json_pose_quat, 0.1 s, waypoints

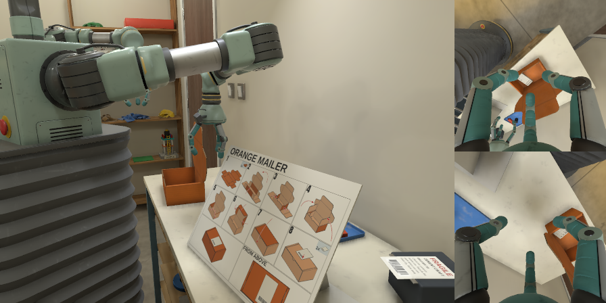R 452 -163 221, -3 3 -100, 24 97 2, 85, tips 0 -51 147, 44 25 146, -43 25 147. L 477 246 360, 0 -1 -100, 67 74 -1, 46, tips 0 31 146, 27 -15 146, -27 -16 147. Base. Camera -291 -837 451, 75 62 -23, 63 -78 -2
{"right": {"position": [0.452, -0.163, 0.221], "rotation": [0.016, -0.121, -0.992, -0.011], "gripper": 0.085, "thumb": [0.000, -0.051, 0.147], "index": [0.044, 0.025, 0.146], "middle": [-0.043, 0.025, 0.147]}, "left": {"position": [0.477, 0.246, 0.360], "rotation": [0.002, 0.358, 0.934, -0.004], "gripper": 0.046, "thumb": [0.000, 0.031, 0.146], "index": [0.027, -0.015, 0.146], "middle": [-0.027, -0.016, 0.147]}, "base": [0.000, 0.000, 0.000]}

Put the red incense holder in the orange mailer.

{"right": {"position": [0.474, -0.210, 0.223], "rotation": [0.026, -0.136, -0.990, 0.002], "index": [0.043, 0.026, 0.147], "middle": [-0.044, 0.025, 0.147]}, "left": {"rotation": [0.001, 0.355, 0.935, -0.005], "gripper": 0.047, "thumb": [0.000, 0.032, 0.146]}}
